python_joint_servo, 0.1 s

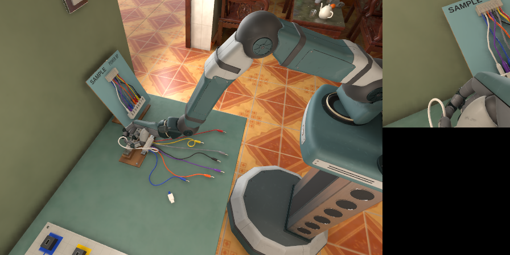R joints -24 63 97 -52 70, 682 318 61, 40 80 -45, 91 -42 7, 0, tips 19 39 105, 19 52 107, 7 45 63. Torso joints 630. Base. Camera 291 617 704, 26 -57 -78, -91 -42 1
arm.servo_j([-0.420, 1.105, 1.686, -0.900, 1.218])
arm.gripper.move(0.000)
arm.move_thumb(0.019, 0.039, 0.105)
arm.move_index(0.019, 0.052, 0.107)
arm.move_middle(0.007, 0.045, 0.063)
torso.move(0.630)
base.move(0.000, 0.000, 0.000)

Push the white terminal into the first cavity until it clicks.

arm.servo_j([-0.420, 1.129, 1.672, -0.903, 1.219])
arm.move_thumb(0.021, 0.063, 0.088)
arm.move_index(0.025, 0.031, 0.089)
arm.move_middle(0.007, 0.044, 0.064)
torso.move(0.629)
